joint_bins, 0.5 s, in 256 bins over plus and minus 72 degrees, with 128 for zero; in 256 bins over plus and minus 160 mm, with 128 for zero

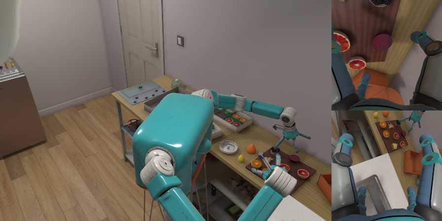R joints 59 44 -22 106 105 -85 67, 426 -96 410, -5 77 -64, 100 3 -4, 126, tips 0 -73 123, 72 0 123, 0 72 123, -72 0 123. L joints 31 58 -24 87 52 -84 -44, 520 487 135, 28 14 -95, -45 89 0, 101, tips 0 57 123, 96 0 108, 0 -57 123, -96 0 109. Torso joints 525. Base. Camera 369 -912 1172, -35 77 -54, 92 40 -3

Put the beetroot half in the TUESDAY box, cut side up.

128 128 128 128 128 128 128 255 128 128 128 128 128 128 128 128 128 128 128 128 131 125 122 122 128 132 110 154 128 119 128 128 128 128 128 136 128 128 128 128 128 129 128 128
